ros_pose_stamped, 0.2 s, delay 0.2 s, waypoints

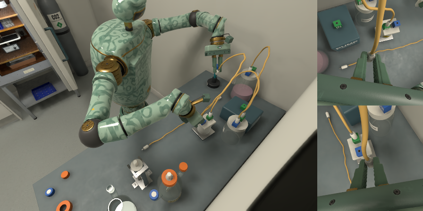R 511 -284 204, 42 39 -82, 68 -73 0, 14. L 553 -8 280, 20 -49 -85, -92 -40 1, 14. Base. Camera 501 -733 772, -25 63 -74, 95 30 -6
right_pose: {position: {x: 0.5113, y: -0.2842, z: 0.2039}, orientation: {x: -0.889, y: -0.348, z: -0.278, w: 0.109}}
right_gripper: {position: 0.0143}
left_pose: {position: {x: 0.5531, y: -0.0083, z: 0.2798}, orientation: {x: 0.804, y: -0.526, z: 0.230, w: 0.156}}
left_gripper: {position: 0.0143}
base: {forward: 0.0000, left: 0.0000, turn_left: 0.000}

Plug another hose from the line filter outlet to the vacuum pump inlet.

right_pose: {position: {x: 0.4946, y: -0.2645, z: 0.2025}, orientation: {x: -0.875, y: -0.326, z: -0.336, w: 0.123}}
right_gripper: {position: 0.0001}
left_pose: {position: {x: 0.6361, y: -0.0069, z: 0.2492}, orientation: {x: 0.843, y: -0.404, z: 0.317, w: 0.159}}
left_gripper: {position: 0.0000}
base: {forward: 0.0004, left: 0.0002, turn_left: 0.001}
